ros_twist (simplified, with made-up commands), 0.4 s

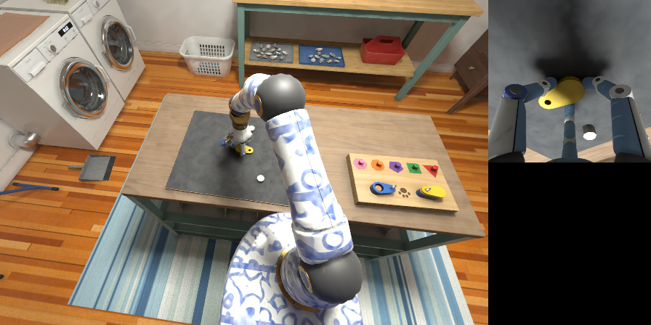R 538 239 25, 0 0 -100, 94 35 1, 46, tips 0 -32 147, 27 15 146, -27 16 146. Base. Camera 8 159 778, 52 6 -85, 12 -99 0

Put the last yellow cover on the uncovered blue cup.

twist: {linear: {x: 0.000, y: -0.002, z: 0.037}, angular: {x: 0.00, y: 0.00, z: 0.00}}
gripper: {position: 0.028}
thumb: {thumb_x: 0.000, thumb_y: 0.039, thumb_z: -0.019}
index: {index_x: -0.046, index_y: -0.025, index_z: -0.028}
middle: {middle_x: 0.045, middle_y: -0.029, middle_z: -0.031}
cmd_vel: {linear: {x: 0.000, y: 0.000}, angular: {z: 0.000}}
